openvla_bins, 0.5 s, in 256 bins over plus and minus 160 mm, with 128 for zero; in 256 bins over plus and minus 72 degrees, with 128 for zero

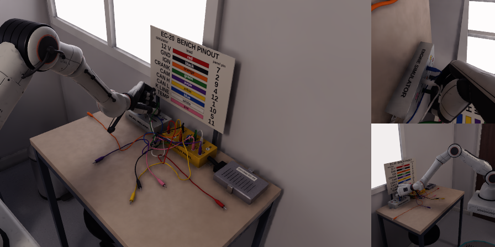R -114 -62 1314, 78 26 57, -35 -57 74, 0, tips 21 56 153, 26 76 155, 10 64 89, -14 61 80, -31 59 73. Base. Camera 778, 6 -82 -57

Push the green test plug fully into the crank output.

128 127 127 128 128 128 0 128 128 128 128 128 128 128 128 128 128 128 128 128 128 128 128 128 128
